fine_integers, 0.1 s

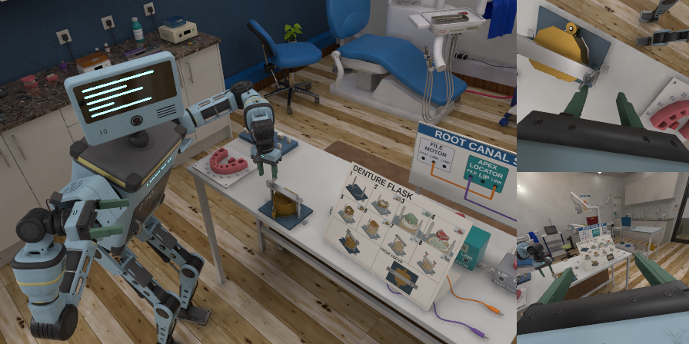R 325 -369 1274, 87 48 -7, 48 -86 13, 110. L 478 239 973, 0 0 -100, -97 23 0, 51. Base. Camera 987 -943 1969, -34 72 -61, 93 35 -9
32502,-36923,127448,-20246,-6665,-19550,11000,47762,23900,97254,-19419,24672,1,5137,0,0,0

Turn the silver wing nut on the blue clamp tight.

32557,-36932,127428,-20249,-6667,-19544,11000,49007,22126,97253,-20684,23519,60,5187,-2,-4,0
